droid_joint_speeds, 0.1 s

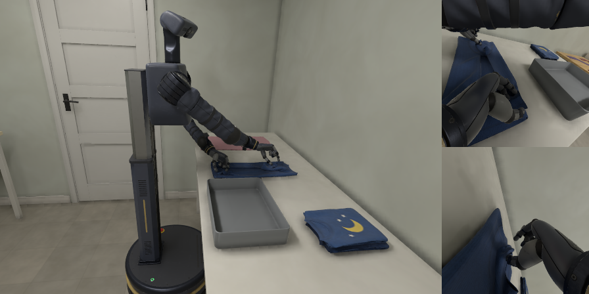R joints 50 -10 -92 50 -18 -79 63, 618 43 51, 44 -58 -68, 90 30 33, 22, tips 15 21 125, 15 73 125, 6 43 74, -10 41 65, -21 39 60. L joints 3 40 -68 115 -27 -22 117, 293 -33 39, -7 -82 -56, -100 8 0, 23, tips 15 -21 124, 15 -73 125, 6 -43 74, -10 -41 66, -21 -40 59. Torso joints 783. Base. Camera 135 -1159 592, 12 93 -35, 99 -12 4

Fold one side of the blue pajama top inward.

[0.00, 0.00, 0.00, 0.00, 0.00, 0.00, 0.00, 0.77, 0.000, 0.000, 0.000, 0.000, 0.000, 0.000, 0.000, 0.000, 0.000, 0.000, 0.000, 0.000, 0.000, 0.000, 0.000, 0.05, 0.05, -0.05, 0.09, 0.03, -0.13, -0.07, 0.77, 0.000, 0.000, 0.000, 0.000, 0.000, 0.000, 0.000, 0.000, 0.000, 0.000, 0.000, 0.000, 0.000, 0.000, 0.000, 0.000, 0.000, 0.000, 0.00]
